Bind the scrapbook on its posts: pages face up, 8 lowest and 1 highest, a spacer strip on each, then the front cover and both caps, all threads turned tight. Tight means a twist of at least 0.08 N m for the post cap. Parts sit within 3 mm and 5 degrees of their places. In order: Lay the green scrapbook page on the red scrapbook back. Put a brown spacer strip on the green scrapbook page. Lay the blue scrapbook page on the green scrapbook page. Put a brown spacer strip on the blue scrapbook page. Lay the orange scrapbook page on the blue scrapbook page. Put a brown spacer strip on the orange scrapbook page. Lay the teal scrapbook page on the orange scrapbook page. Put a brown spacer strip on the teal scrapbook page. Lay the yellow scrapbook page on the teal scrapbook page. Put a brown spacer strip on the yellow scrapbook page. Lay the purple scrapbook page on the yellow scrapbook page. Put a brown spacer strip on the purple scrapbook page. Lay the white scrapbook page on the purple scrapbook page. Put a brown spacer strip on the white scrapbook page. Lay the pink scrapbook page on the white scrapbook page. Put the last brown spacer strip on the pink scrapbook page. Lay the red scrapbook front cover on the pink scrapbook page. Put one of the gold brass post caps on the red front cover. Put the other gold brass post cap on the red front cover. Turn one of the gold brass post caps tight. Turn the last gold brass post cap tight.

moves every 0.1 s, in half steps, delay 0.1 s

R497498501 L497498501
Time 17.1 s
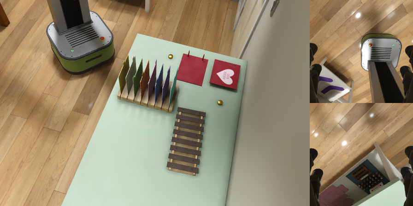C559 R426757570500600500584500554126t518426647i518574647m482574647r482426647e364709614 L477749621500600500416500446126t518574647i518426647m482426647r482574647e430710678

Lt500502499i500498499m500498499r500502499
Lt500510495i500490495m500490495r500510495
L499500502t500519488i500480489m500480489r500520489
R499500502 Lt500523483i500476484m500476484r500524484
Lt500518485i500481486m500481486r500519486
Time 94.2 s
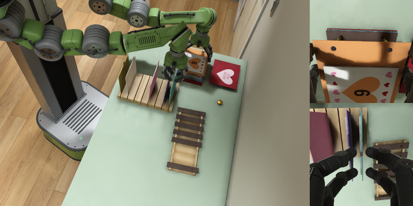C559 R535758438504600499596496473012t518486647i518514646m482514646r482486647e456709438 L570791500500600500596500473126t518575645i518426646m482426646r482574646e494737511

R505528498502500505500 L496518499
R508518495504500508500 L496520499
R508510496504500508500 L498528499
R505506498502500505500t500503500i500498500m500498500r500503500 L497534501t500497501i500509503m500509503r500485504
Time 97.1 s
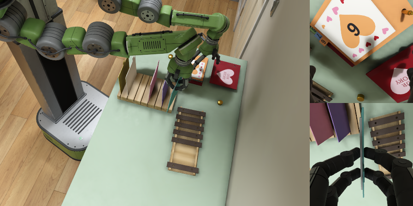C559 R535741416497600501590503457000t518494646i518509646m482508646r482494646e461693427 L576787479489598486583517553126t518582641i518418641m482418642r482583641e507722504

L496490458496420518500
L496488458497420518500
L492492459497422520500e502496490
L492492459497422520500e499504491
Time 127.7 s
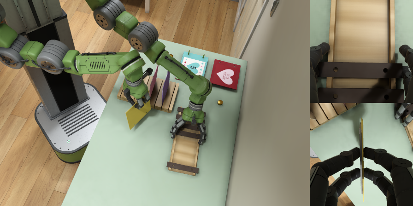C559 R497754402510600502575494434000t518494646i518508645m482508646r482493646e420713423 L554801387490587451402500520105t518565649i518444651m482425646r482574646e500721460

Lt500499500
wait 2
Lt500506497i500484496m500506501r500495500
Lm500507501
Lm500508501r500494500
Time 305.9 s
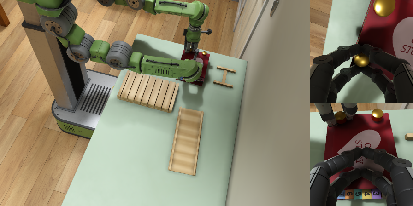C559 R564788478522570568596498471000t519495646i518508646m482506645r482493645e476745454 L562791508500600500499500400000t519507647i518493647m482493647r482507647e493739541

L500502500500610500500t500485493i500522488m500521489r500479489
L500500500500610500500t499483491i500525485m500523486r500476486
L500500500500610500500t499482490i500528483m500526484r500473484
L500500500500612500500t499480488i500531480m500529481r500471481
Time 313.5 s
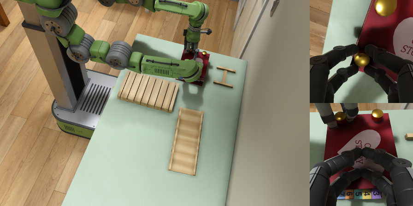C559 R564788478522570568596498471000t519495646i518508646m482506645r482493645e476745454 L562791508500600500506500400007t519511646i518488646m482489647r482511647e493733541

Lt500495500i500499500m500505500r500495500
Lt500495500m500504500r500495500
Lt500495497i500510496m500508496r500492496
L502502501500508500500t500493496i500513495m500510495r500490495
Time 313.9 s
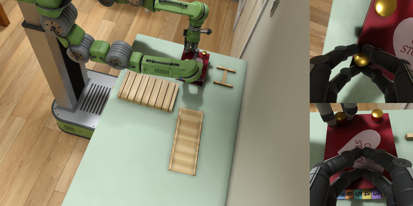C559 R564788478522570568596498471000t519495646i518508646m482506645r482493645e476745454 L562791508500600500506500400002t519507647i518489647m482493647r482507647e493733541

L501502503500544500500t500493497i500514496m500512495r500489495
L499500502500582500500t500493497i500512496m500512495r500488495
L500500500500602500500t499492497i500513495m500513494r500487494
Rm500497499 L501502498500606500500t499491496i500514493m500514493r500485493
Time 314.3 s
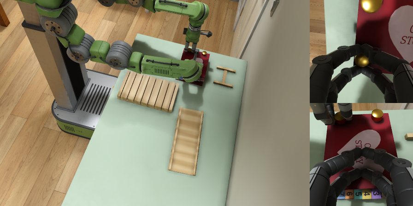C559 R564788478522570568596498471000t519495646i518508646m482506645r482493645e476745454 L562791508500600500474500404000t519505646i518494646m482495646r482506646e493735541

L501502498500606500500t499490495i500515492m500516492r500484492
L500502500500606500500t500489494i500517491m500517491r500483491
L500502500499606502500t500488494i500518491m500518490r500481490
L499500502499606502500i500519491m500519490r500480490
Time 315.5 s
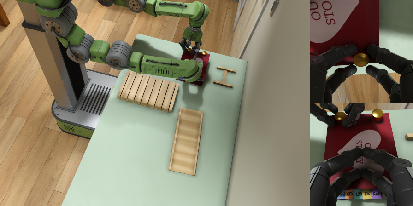C559 R564788478522570568596499471000t519495646i518508646m482506645r482493645e476745454 L562791508500600500407500537022t518519646i518481646m482482646r482519646e494742540

Lt500502500
hold
Lm500500501
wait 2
L500502504
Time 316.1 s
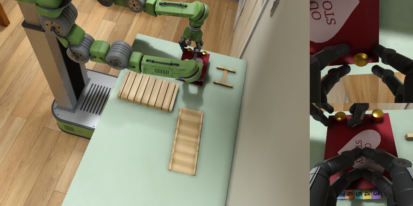C559 R564788478522570568596498471000t519495646i518508646m482506645r482493645e476745454 L562791508500600500407500536035t518525646i518475646m482475647r482525646e494742540

L504502508503500499500
L506502513505500498500
L507502515507500498500t500497500i500502500m500504499r500497500
L507502515t500495500i500504500m500506499r500495500
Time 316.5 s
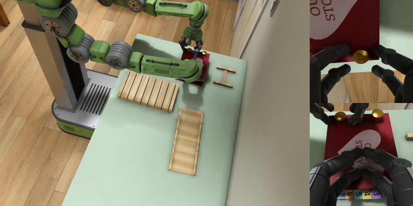C559 R564788478522570568596498471000t519495646i518508646m482506645r482493645e476745454 L562791510501600502407500537035t518525646i518475646m482475647r482525646e494742541

L505502510504500500500
L502502505t500495500i500504501m500505500r500495500
L501502503t500495500i500503501m500504500r500495500
Lt500495500i500504500m500504500r500495500
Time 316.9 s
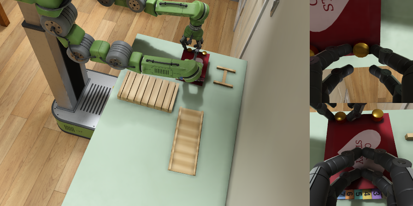C559 R564788478522570568596498471000t519495646i518508646m482506645r482493645e476745454 L563791512501600505407500536026t518520646i518478646m482481646r482520646e494742541

Lt500501500i500505500m500504500r500495500
Lt500501500i500505500m500504500r500495500
L502504501500502500500i500499500m500504500r500495500
L503504499500512500500i500499500m500504500r500495500
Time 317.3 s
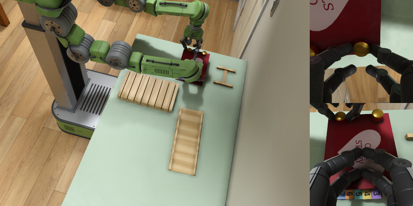C559 R564788478522570568596498471000t519495646i518508646m482506645r482493645e476745454 L563791512502600505407500536023t518519647i518480647m482485646r482515647e494742541

L503504499502526501500i500499500m500504500r500495500
L505504498502542501500m500504500r500495500
L507504494500552500500m500505500r500495500
L507504494500558500500m500505500r500495500
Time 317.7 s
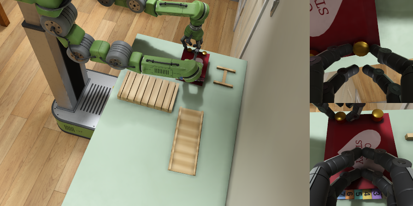C559 R564788478522570568596498471000t519495646i518508646m482506645r482493645e476745454 L564791512503600505415500553024t519519647i518479647m482490646r482509647e494743541

L507504494500560500500m500505500
L505504491500560500500t500496499i500505499m500504498r500495498
L505504491500560500500t500491497i500513496m500511494r500488494
L503504491502558501500t500486494i500520492m500518489r500481489
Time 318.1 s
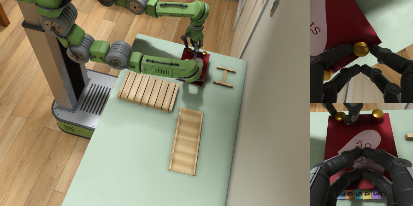C559 R564788478522570568596498471000t519495646i518508646m482506645r482493645e476745454 L565791511505600503445500584023t519519647i518480647m482493647r482506647e495746540

Rm500496500e499508502 L503504493500558500500t500486494e504518495
L501502492500560500500i500520493m500518491r500481490
L501502492500560500500
L501502492500558500500
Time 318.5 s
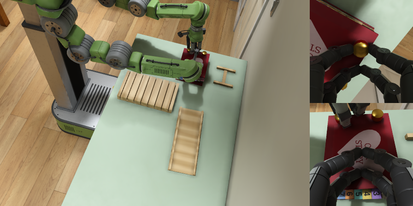C559 R564788478522570568596498471000t519495646i518508646m482506645r482493645e476745454 L566791509505600501486500599019t519516646i518481646m482494645r482505646e496749540

Rm500496499 L499502491500558500500t499487495
L497502490500560500500
L497502490500560500500t499489496i500516494m500515493r500484492
L496502492500558500500t500487495i500518493m500517491r500483491
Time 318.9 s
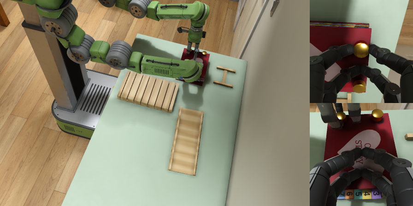C559 R564788478522570568596498471000t519495646i518508646m482506645r482493645e476745454 L566791507505600498530500595019t519517646i518482646m482494646r482505646e496750539

L496502492500558500500t500489496i500515494m500514493r500485492
L496502492500558500500t500488495i500517493m500516492r500483491
L494502493500558500500t499487495i500518493m500517491
L494502493501558498500t499486495i500519493m500518491r500482490
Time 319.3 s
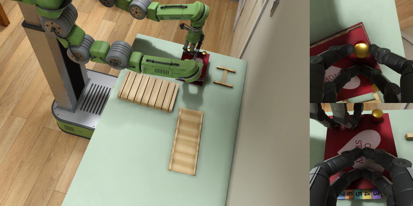C559 R564788478522570568596498471000t519495646i518508646m482506645r482493645e476745454 L565791505504600497568500573019t519517646i518482646m482494646r482505646e497752539

L493502495500558500500t499488496i500516495m500515493r500484492
L493502495500558500500t500487495i500518493m500517491r500483491
L493502495500558500500t499486495m500518491r500482490
L493502495500558500500e497498501
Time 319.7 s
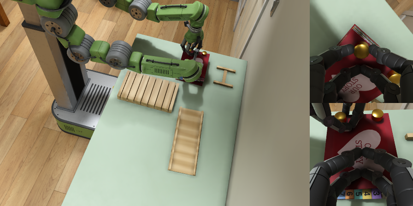C559 R564788478522570567596498471000t519495646i518508646m482506645r482493645e476745454 L563791504502600495593499538019t519517646i518482646m482494646r482505646e496753539

L493502497500558500500e496492500
Re502516501 L491502497499558502500e496494500
L491502497497558501500e497496501
L491502497497558501500
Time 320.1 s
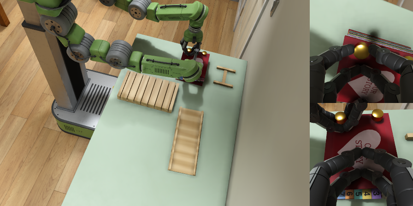C559 R564788478522571567596498471000t519495646i518508646m482506645r482493645e476745454 L562791504500600495600500495018t519517646i518483646m482494646r482505646e496752539

L491502497500558500500
L490502498500558500500
L489502496499558502500
L490502498499554502500
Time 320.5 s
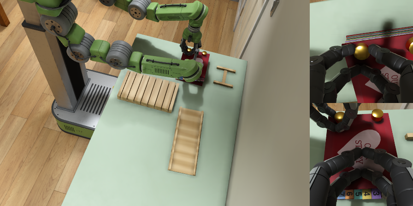C559 R564788478522571567596499471000t519495646i518508646m482506645r482493645e476745454 L560791505498600496588499453017t519517647i518483646m482494646r482505646e495753539

L490502498499546502500
L493502497499528502500
Rm500497500 L493502495499512502500
hold
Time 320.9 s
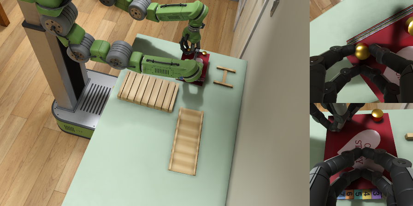C559 R564788478522571567596499471000t519495646i518508646m482506645r482493645e476745454 L559791506497600496569500427018t519517647i518484646m482494646r482505646e496754539

Lt499486494i501516494
Li501516494
Li501516494
L500500500500500500500i502516494
Li502516494
Li502516494
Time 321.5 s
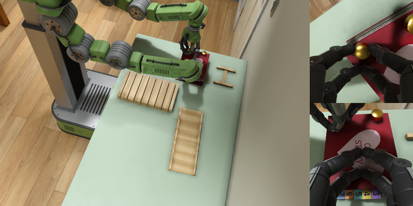C559 R564788478522571567596499471000t519495646i518508646m482506645r482493645e476745454 L559791506497600496567499426018t520517647i518483646m482494646r482505646e496754539

Li502516494
L500500500500500500500i502516494
Li502516494
Lt499486494i502516494
Lm500517491
Li500515494m500516491r500484490
Lt500493497i500507497m500506496r500493496
Lt500501500i500500501m500498500r500503500
Li500499500m500496500r500504500
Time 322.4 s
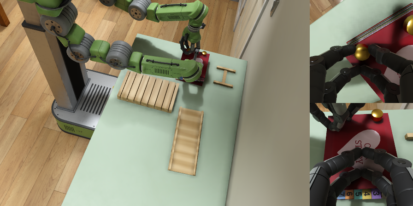C559 R564788478522571567596498471000t519495646i518508646m482506645r482493645e476745454 L559791506497600496567499425017t519517646i518484646m482494645r482505646e496754539

Lt500502500i500499500m500496500r500504500
Li500498499r500503500
Lt500503500i500497500m500497501r500503501
Lt499509500i500490500m500486501r500513501
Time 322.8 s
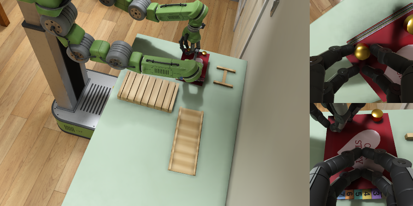C559 R564788478522570567596498471000t519495646i518508646m482506645r482493645e476745454 L559791506497600496567499426022t519520647i518482646m482490645r482509646e496754539

Lt499510500i500490501m500484501r500517501
Lt499505500i500494500
Lt500499500i500499500
L499498497
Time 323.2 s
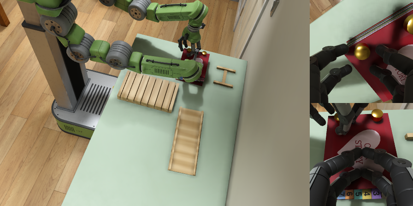C559 R564788478522570568596498471000t519495646i518508646m482506645r482493645e476745454 L559791506497600496567499426040t518529647i518473646m482476646r482524647e496754539

Rr500503500 L495496496t500499500i500500501m500501500r500499500
L497484497499494502500t500495500i500504500m500505500r500494500
L501468498502486501500t500495500
L510466497503462497500t500495500i500505500m500505500r500494500
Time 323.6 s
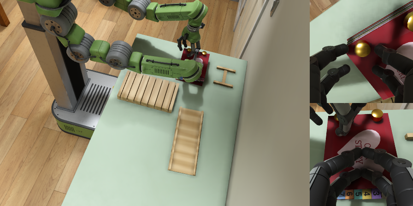C559 R564788478522570568596498471000t519495646i518508646m482506645r482493645e476745454 L558789505496600496568500427036t518526647i518473647m482475646r482525647e495752539

L517482496506428496500t500495500i500505500m500505500r500496500
Rr500502500 L523494496507404498500i500505500
L527498495504394500500t500498499i500502499r500497499
L527500495500392500500t500495498i500508498m500508498r500491497
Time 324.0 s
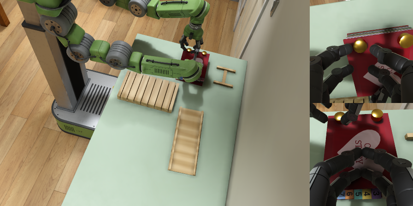C559 R564788478522570567596498471000t519495646i518508646m482506645r482493645e476745454 L562784505499600499595500467023t518519647i518479647m482481647r482519647e497746538

L527502497500390500500t500499500i500502500m500501500r500499500
L527500497501390498500t500501501r500502501
L527500497501390498500m500497501
L527502497500390500500
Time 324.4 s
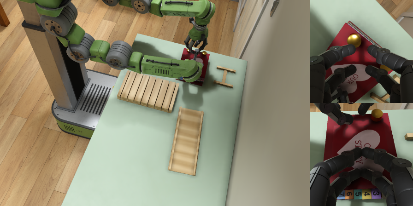C559 R564788478522570567596498471000t519495646i518508646m482505645r482492645e476745454 L568784504500600500588500548018t518517646i518483646m482484646r482516646e500739537

L525502496500390500500
L526500495499390497500e518478496
Re500508500 L527500495499390497500e522494493
Re500506500 L527502497500390500500e524496492
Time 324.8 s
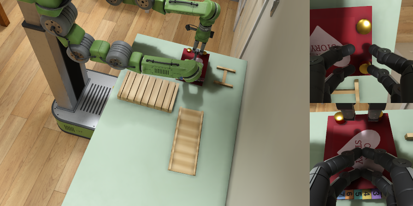C559 R564788478522570567596498471000t519495646i518508646m482505645r482492645e476745454 L573785503500600500523500597020t518518647i518483646m482483647r482518647e504732536

L527500497500388500500
L522500498500388500500
L518502498498390499500
L511502498499390497500
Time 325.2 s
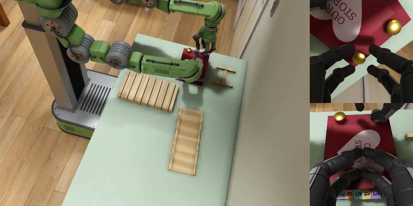C559 R564788478522570567596498471000t519495646i518508646m482505645r482492645e476745454 L579785502500600501443499582020t518518647i518483646m482483647r482518647e509728534

L504502500501390498500
L503502499500390500500
L503504499500388500500
L500506500500388500500
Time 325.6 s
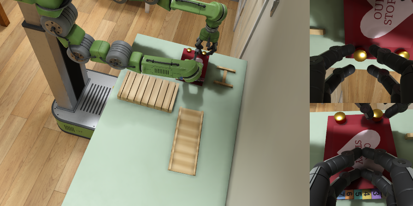C559 R564788478522570568596498471000t519495646i518508646m482505645r482492645e476745454 L580785502500600500401500513020t518518647i518483646m482483647r482518647e510723534

L499504502500390500500
L499504502500392500500
L500504500500396500500
L500512500500420500500
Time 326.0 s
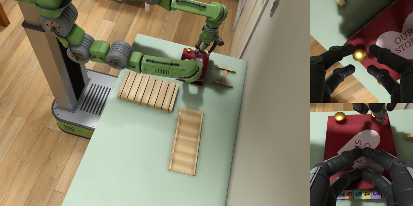C559 R564788478522570568596498471000t519495646i518508646m482505645r482492645e476745454 L580786502500600500424500435020t518518647i518483646m482482647r482518647e511723534

L500520500500452500500
L500522500500476500500
L500518500
L500512500
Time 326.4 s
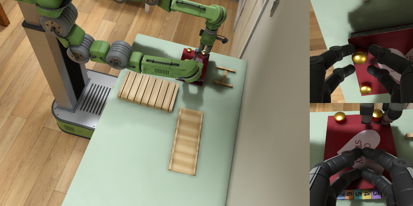C559 R564788478522570568596498471000t519495646i518508646m482505645r482492645e476745454 L580789502499600500458500409020t518518647i518483646m482482647r482518647e511724534

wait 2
Rm500498500
hold
Lt500499500r500499500
Re500508500 L501502503t500495499i500505499m500506498r500493498e502510501
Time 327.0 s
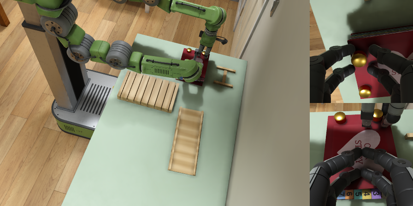C559 R564788478522570568596498471000t519495646i518508646m482505645r482492645e476745454 L580791502499600500458500409020t518518647i518483646m482482647r482518647e511725534

L503502503t500498500i500501500m500502500r500498500e502510501
Lt500495498i500506498m500507498r500493498e502506501
L502498501t500501501i500499501m500498501r500502501
Lm500498501
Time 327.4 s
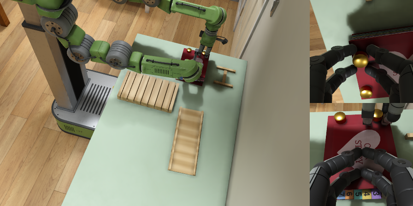C559 R564788478522570568596498471000t519495646i518508646m482505645r482492645e476745454 L581791502499600500458500409012t518514646i518486645m482487645r482513646e511727534

Lt500502501
Lt500497500i500502500m500502500r500497500
Lt500494500i500505500m500505500r500495500
Lr500495500
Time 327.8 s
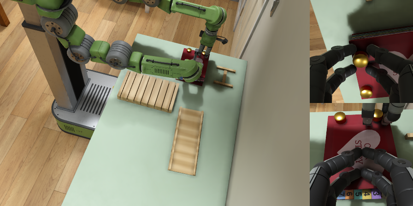C559 R564788478522570568596498471000t519495646i518508646m482505645r482492645e476745454 L581791502499600500458500409013t518514647i518485647m482486646r482514647e511727534

Lt500494500i500505500m500505500r500495500
Lt500494500i500505500m500505500r500495500
Lt500495500i500505500m500505500r500495500
L500500500500510500500i500505500m500505500r500495500
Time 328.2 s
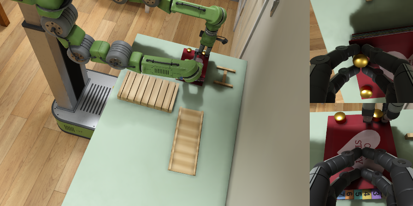C559 R564788478522570568596498471000t519495646i518508646m482505645r482492645e476745454 L581791502499600500458500409000t518506647i518491647m482491647r482508647e511727534

L500502500500548500500t500493497i500509496m500508496r500492496
L500502500500586500500t500487493i500518491m500517491r500483491
L500500500500602500500t500486493i500520490m500519490r500481490
L500500500500606500500t500484491i500524487m500522488r500477487
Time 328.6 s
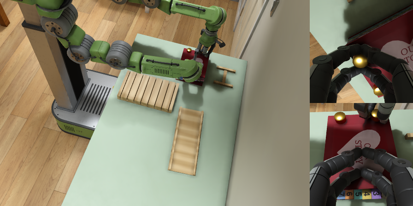C559 R564788478522570568596498471000t519495646i518508646m482505645r482492645e476745454 L581791502500600501423500436000t519504646i518493647m482494646r482505646e511729534

L500500500498606499500t500482490i500527485m500525486r500474485
L500500500497606501500t500480488i500530482m500528483r500471482
L503500499499606502500t500478486i500532479m500531480r500468479
L503500499500604500500t500477485i500534476m500533477r500466476
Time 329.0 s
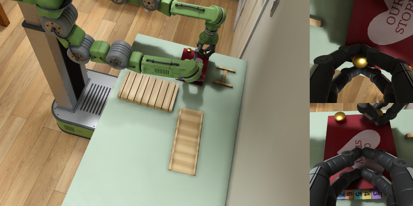C559 R564788478522571567596498471000t519495646i518508646m482505645r482492645e476745454 L581791503500600500401500510000t519502646i518495646m482495646r482505646e511733534

Rr500502500 L501498498500604500500i500534477r500467477
L499498497500606500500m500531478
L499500497500606500500
L499500497500606500500i500534476
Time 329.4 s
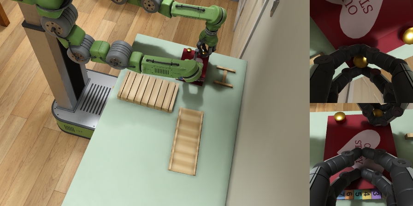C559 R564788478522571567596498471000t519495646i518508646m482505645r482492645e476745454 L581791503500600500438500578000t519502645i518494646m482497645r482504646e511736534

Rm500498500 L499500497499606502500
L499500497499606502500
L498500499500606500500t499478486
L498500499500606500500
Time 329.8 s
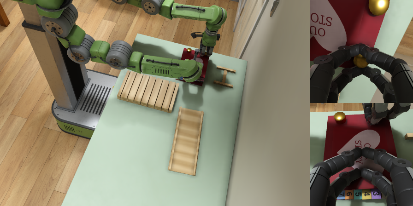C559 R564788478522571567596498471000t519495646i518508646m482505645r482492645e476745454 L581791503499600500513500599000t519500645i518494646m482497645r482505646e512738534

L498500499500606500500
L500500500500604500500r500465475
L500500500499604502500
L500500500499606502500
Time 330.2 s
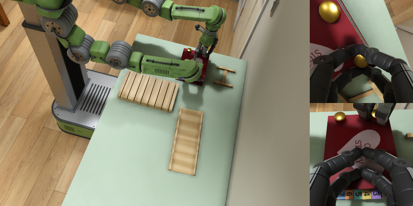C559 R564788478522570568596498471000t519495646i518508646m482505645r482492644e476745454 L581791502500600500580500560000t519499644i518493647m482497645r482506647e512741533

L500500500500606500500t499480487
L500500500500606500500i500536475
L500502500500606500500
L500500500500606500500
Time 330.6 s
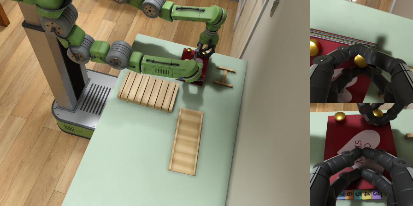C559 R564788478522570568596498471000t519495646i518508646m482505645r482492644e476745454 L581791502499600501599501485000t519499644i518492648m482497645r482506647e512743533

L500500500500604500500
L501502498499594502500t499481488i500537475m500530480r500465476
L501500498499558502500t499489493i500527483m500520487r500475484
Lt499505499i500508494m500502497r500495495e503516499
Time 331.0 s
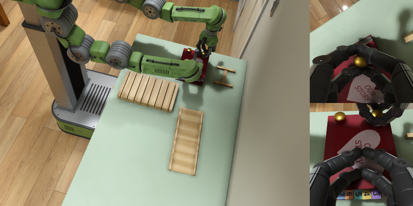C559 R564788478522571567596498471000t519495646i518508646m482505645r482492644e476745454 L581791502499600501565501424000t519500644i518491648m482497645r482506647e513745533

Lt499514502i500495498m500490501r500508499e502516501
Lt499514503i500494499m500490502r500509500
hold
Li500496501
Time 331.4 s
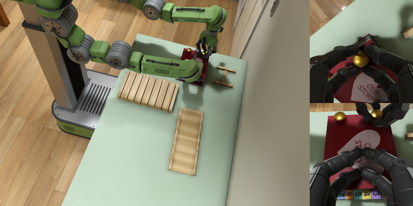C559 R564788478522570568596498471000t519495646i518508646m482505645r482492644e476745454 L581791502499600500562501421010t518513646i518487646m482488646r482512646e513746533

L499502502500500500500
L499502502500490500500m500499500
L499500502500450500500
L500500500500410500500
